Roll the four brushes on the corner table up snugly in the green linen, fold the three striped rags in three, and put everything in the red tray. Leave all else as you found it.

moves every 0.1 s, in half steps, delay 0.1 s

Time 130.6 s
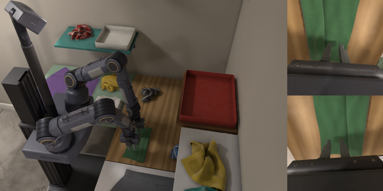C544 R470844486507600499598493480022e447718452 L477844516507600499402507521020e454711529

R497514502 L498514501
R498512501 L498512501
R499510498 L498510501
hold
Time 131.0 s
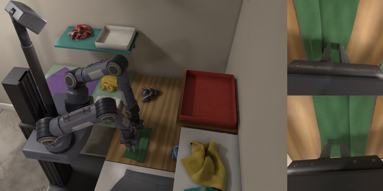C544 R470848486507600498598492480022e448720455 L476848516508600499402508521020e455713527

hold
hold
R500502500500500500504 L502502499500500500506
R502502499500500500508 L503500498500500500510
R503502498501500502500 L503500498501500502500
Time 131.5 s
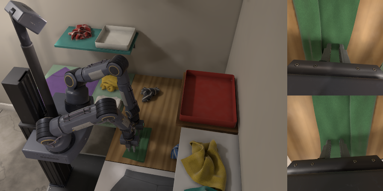C544 R470848486507600498598493480022e448720455 L476849516507600499402507520020e455714527

R503502498501500502509 L504502500501500502514
R503502498 L503502501
R503502498498500501504 L503502501498500501504
R503502498 L503502498
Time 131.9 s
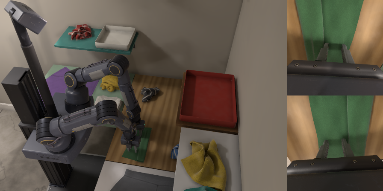C544 R471848486506600499598494480035e448721453 L477848516506600499402506520034e456714528

R503502498501500502504 L503502498501500502505
R505502497 L504502500
R505502497500500500504 L504502500500500500504
R504502500 L504500500
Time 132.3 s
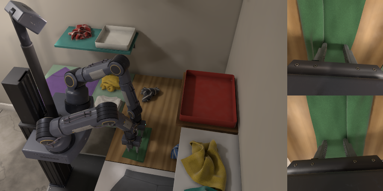C544 R472849485504600499598496480043e449723451 L478849516504600499402504520043e457715530

R504502500500500500504 L503500498500500500504
L503502498
R503502498500500500505 L503502498500500500504
R505502497 L504500500
